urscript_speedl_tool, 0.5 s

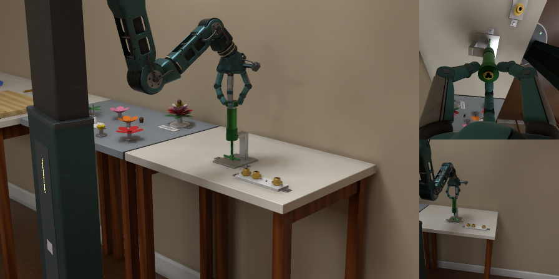R 65 456 2004, 0 100 0, -92 0 -39, 38, tips 0 -29 152, 23 13 153, -23 13 153. Base. Camera 663, 0 28 96, 100 1 0

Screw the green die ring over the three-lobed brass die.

speedl(in_tool([0.001, 0.000, 0.001, 0.00, 0.00, 1.37]), a=5)
rq_move(223)
set_thumb([0.000, 0.030, -0.011])
set_index([-0.035, -0.020, -0.019])
set_middle([0.032, -0.019, -0.018])
set_base([0.000, 0.000, 0.000])
